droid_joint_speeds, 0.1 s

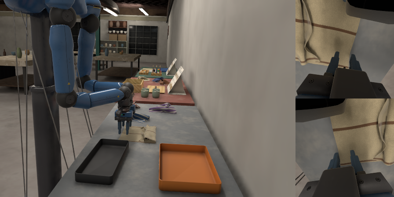R joints -40 -5 100 0 -95 -49, 325 -7 835, 0 0 -100, 100 0 0, 33. L joints -19 -15 109 0 -94 -71, 325 129 835, 0 0 -100, -100 0 0, 32. Torso joints 768. Base. Camera 517 -1359 1342, -4 97 -22, 100 5 4

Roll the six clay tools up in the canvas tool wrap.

[-0.01, -0.01, -0.14, 0.00, 0.15, 0.01, 0.65, 0.00, 0.01, -0.19, 0.00, 0.17, 0.00, 0.65, 0.000, 0.000, 0.000, 0.00]
